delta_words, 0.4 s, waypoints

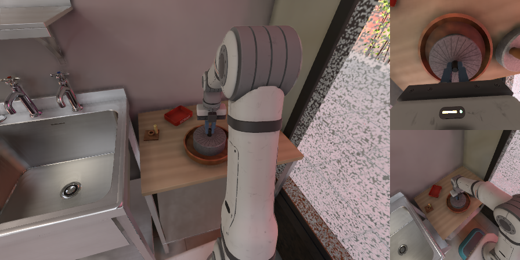R 63 512 577, 0 100 -1, 100 0 6, 14. Base. Camera 1409, 0 66 75, 100 0 0

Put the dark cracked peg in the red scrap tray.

R left 1 up 40 away 1 tipaway 0 close 14
